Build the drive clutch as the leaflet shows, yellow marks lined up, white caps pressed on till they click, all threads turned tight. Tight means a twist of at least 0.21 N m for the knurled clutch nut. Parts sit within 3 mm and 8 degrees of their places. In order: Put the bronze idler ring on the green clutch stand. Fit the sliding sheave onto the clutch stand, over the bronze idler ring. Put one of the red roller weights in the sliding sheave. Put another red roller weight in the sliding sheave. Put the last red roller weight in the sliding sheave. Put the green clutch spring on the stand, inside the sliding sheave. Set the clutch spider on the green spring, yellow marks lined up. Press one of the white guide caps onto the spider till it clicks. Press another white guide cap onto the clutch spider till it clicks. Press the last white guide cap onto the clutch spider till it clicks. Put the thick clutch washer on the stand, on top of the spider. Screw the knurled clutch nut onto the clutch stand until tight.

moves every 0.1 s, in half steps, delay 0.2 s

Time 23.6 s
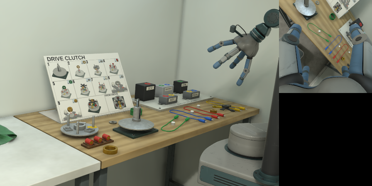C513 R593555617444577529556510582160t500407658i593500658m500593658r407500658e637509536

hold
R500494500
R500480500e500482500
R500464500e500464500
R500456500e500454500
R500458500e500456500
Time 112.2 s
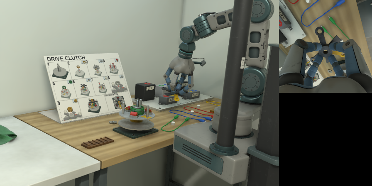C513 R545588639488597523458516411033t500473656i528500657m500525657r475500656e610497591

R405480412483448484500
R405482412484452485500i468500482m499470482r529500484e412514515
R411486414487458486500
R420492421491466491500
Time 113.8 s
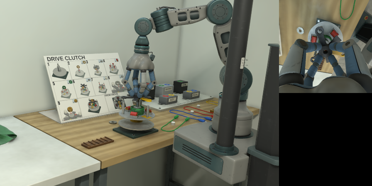C513 R505586600499600498528498404033t500472656i528500657m500525657r475500656e575501597

R500520500
R500520500
R500520500
R502520499
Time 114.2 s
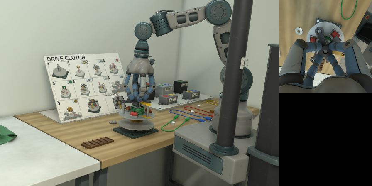C513 R505590600499600497527498404033t500472656i528500657m500525657r475500656e574502597

R502518499
R500510500
hold
hold
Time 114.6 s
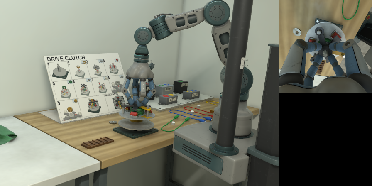C513 R505595600499600497527498404033t500472656i528500657m500525657r475500656e573503597

R500502500t500510496i483500492m499484492r515500493
Rt500500501i501500500m500499500r501500500
Rt500498500i502500500m500502500r498500500
Rt500496500i504500500m500504500r496500500
Ri504500500m500504500r496500500
Rt500497500i503500500r497500500
Rt500500499m500502500r497500500
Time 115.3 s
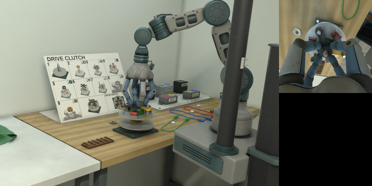C513 R505595600499600497527498404041t500468657i531500657m500528657r472500656e573503597

Rt500501500r497500500
Rt500501500r497500500
hold
Ri502500500
hold
Rr499500501
R500498500
R500482500
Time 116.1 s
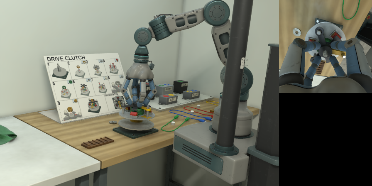C513 R505595600499600497527498404043t500468657i533500657m500530657r469500656e572503597

R500460500500502500500t500503501i496500501m500496501r502500501
R504430503502512504500i491500501r503500501
R510412506506522508500t500503500r504500500
R528410518510536517500t500505500m500497500r505500500
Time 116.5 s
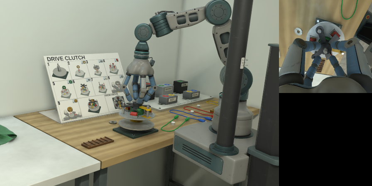C513 R505589600498600498526498403040t500470657i533500657m500529657r469500657e574502597

R548422531515546522500t500503499i496500498m500495498r504500498
R571454546513556523500t500509497i487500494m500485494r514500495
R583490558510564522500t500503499i494500498m500494498r505500498e604494482
R588524564504572514500t500508497i487500495m500488495r512500495e585498478
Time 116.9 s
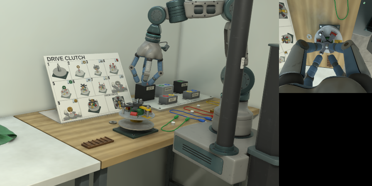C513 R512572605486599508498507400031t500474657i524500657m500524657r474500657e589498595

R587546563497576508500t500498501i502500501m500503501r498500501
R577566561490578502500t500497502i508500503m500508503r494500503
R571578557484576499500t500495503i510500504r492500504
R565584549479570492500
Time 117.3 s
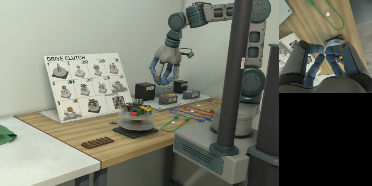C513 R530578618483597518447506415018t500479655i516500654m500516654r482500654e607497591

R556588544473562486500
R541590536474550488500
R527586525480538492500
R517568512490522494500
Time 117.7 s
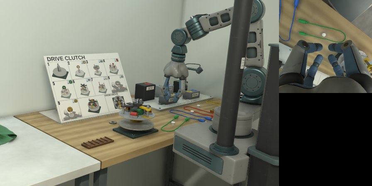C513 R543596628496600506413500450030t500475658i524500657m500524657r476500657e604498593

R506548504496510497500
R501524502
hold
hold
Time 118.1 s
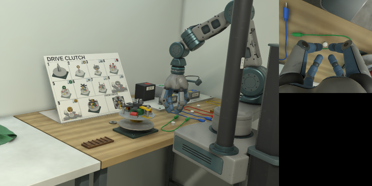C513 R546609630500600500407500463030t500475658i524500657m500524657r476500657e595501600

hold
hold
R500520500
R502540499
R500550500
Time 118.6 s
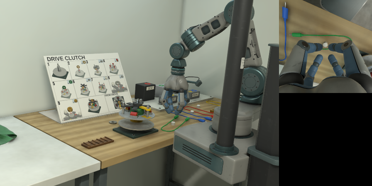C513 R546610630500600500407500463030t500475658i524500657m500524657r476500657e595501600

R500548500
R502538499
R500528500e489514505
R500514500
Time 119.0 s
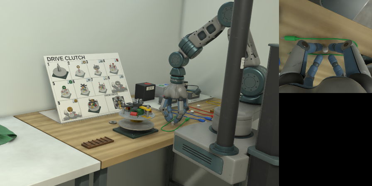C513 R546620630500600500407500463030t500475658i524500657m500524657r476500657e590503603

hold
hold
Rt500505500i496500501m500496501r504500501
Ri496500501
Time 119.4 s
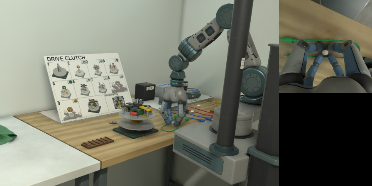C513 R546622630500600500407500463030t500475658i524500657m500524657r476500657e589505604

Rt500505500i495500500r505500500
Rt500505500i494500500m500494500r507500500
R503504501t500505500i494500500m500493500r506500500
Rt500505500i494500500m500498499r506500500
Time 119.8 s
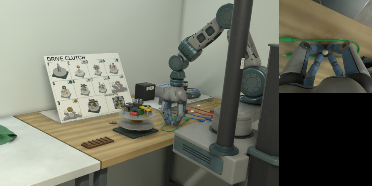C513 R546622630499600500407499463023t500481658i520500658m500522658r479500658e589505603

Rt500506500i498500500r501500500
Rt500505498i491500496m500489496r509500496
Rt500512493i480500489m500477490r521500489
Rt500518488i470500481m500467482r530500481
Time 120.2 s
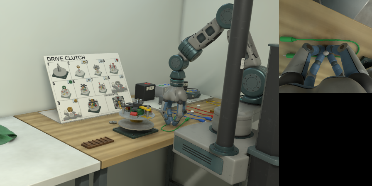C513 R546622630499600500407499463016t500486658i517500659m500522658r483500659e589505603

Rt500519488i469500479m500467480r532500479
Rm500467480r531500480
Rt500517490i470500480
hold
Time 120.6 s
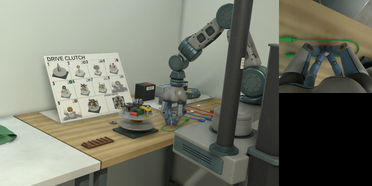C513 R546622630499600500407499463011t500489656i514500658m500519658r485500658e589505604

hold
R504484500
R502464499502500499500
R486442493505498502500
R466428485509496505500
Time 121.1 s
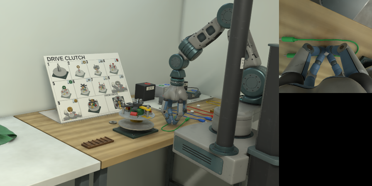C513 R546618630499600500407500463011t500489656i514500658m500519658r485500658e591504602

R444420476516492510500
R426418466520490515500
R416420462512488512500
R410424463502486504500
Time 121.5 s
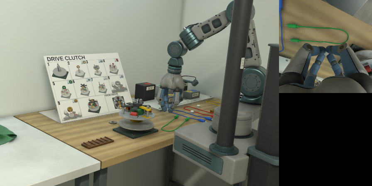C513 R536602625492599511409497458011t500489656i514500658m500519658r485500658e597499595

R408432464489488492500
R410442465482490484500
R422464471483492484500
R441486477490494487500
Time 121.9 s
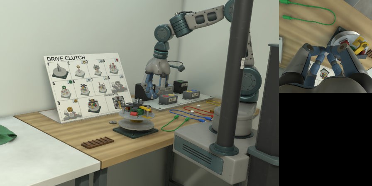C513 R519589618493599507413497451011t500489656i514500658m500519658r485500658e592499596

R465510488
R485524496
R498520501
hold
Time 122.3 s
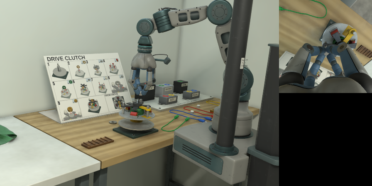C513 R508588614500600501414500449011t500489656i514500658m500519658r485500658e576502600

hold
hold
R503502501
R504506500
R503512501
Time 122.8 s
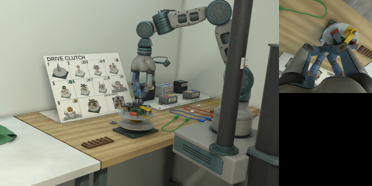C513 R509589614500600500414500449011t500489656i514500658m500519658r485500658e576502600

R500516500
R500520500
R500518500
R500512500
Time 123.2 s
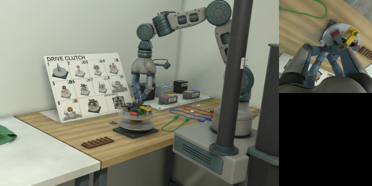C513 R509592614500600500414500448011t500489656i514500658m500519658r485500658e576502600

hold
hold
R502514499
R502522499e493514499
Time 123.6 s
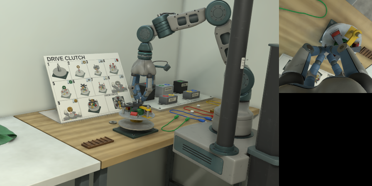C513 R509593614500600500414500449011t500489656i514500658m500519658r485500658e575503600

R499528498e491512500
R500530496e489508501
R498530496
R500528496
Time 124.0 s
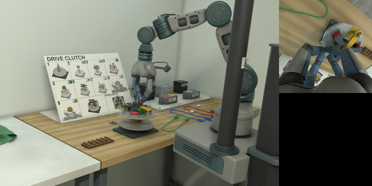C513 R509594615499600501414499449011t500488656i514500657m500518658r484500658e575504600

R500518496
R500506496
R498496496
R498490496
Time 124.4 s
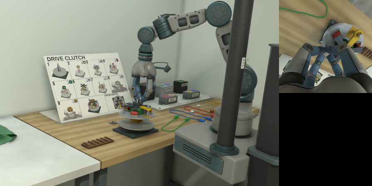C513 R509594615499600501414499449011t500489656i513500657m500518658r484500658e576504600

R499490498
hold
hold
R500496500
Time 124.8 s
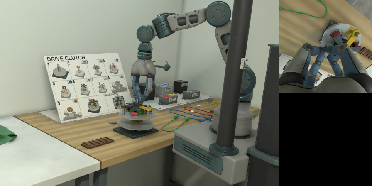C513 R509593614500600500414500448011t500489656i514500657m500519658r484500658e576503600

hold
R500498500
R500502500
R500504500t500509495i484500491m500482491r517500491
Rt500501500i501500500m500501500r501500500
Rt500498500i502500500m500502500r498500500
Rt500496500i504500500m500504500r496500500
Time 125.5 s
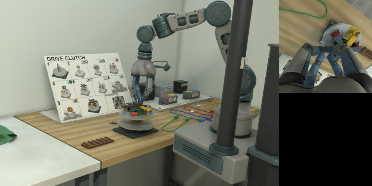C513 R509593614500600501414500449012t500488656i514500657m500519658r484500658e575503600

Rt500492500i507500500m500506499r494500499
Rt500491501i507500500m500504499r494500499
Rt500494501i505500500m500500499r497500499
Ri502500500
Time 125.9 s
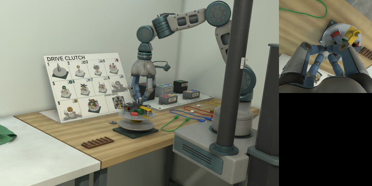C513 R509593614500600500414500448026t500480657i521500658m500525658r478500658e575503600

Rr501500500
hold
Rm500499500
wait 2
R500480500
R504462503t500498500i502500500m500502500r498500500
